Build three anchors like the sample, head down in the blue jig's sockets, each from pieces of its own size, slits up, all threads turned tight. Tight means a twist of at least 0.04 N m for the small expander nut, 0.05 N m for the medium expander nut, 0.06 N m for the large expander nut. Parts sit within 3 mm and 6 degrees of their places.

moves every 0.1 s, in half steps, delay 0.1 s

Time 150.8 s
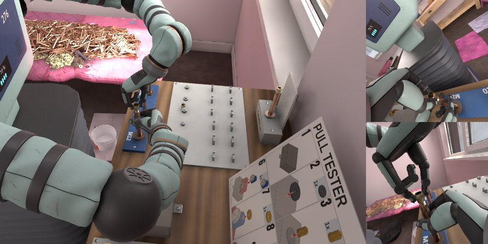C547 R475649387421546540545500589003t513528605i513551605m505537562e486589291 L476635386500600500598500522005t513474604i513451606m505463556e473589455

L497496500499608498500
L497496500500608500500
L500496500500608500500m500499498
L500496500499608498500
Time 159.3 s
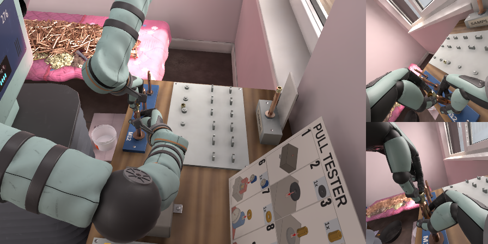C547 R475649387421546540545500589003t513528605i513551605m505537562e486589291 L477635387500600500454500411004t513471604i513448605m506463553e480548421

L497496500500602500500e490460510
L497496500500576500500
L498496501498546501500
L498496501498522501500
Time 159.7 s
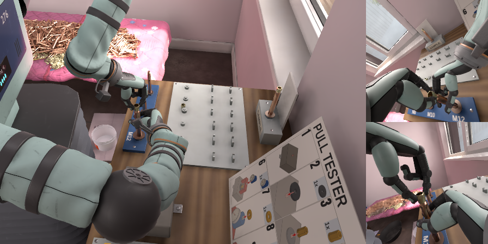C547 R475649387421546540545500589003t513528605i513551605m505537562e487589291 L477635387500600501412500453004t513471604i513448605m506463553e478541423

hold
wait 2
Lt501490497
hold
L500496500
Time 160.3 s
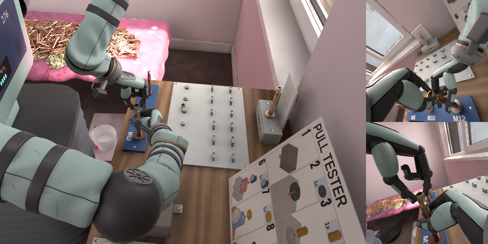C547 R475649387421546540545500589003t513528605i513551605m505537562e487589291 L477635387499600500411499455004t513471604i513448605m506463553e478541424

hold
L498496501
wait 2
L498496501499496498500t501495499i501505499
L498496501499492498500t500501500i500501500
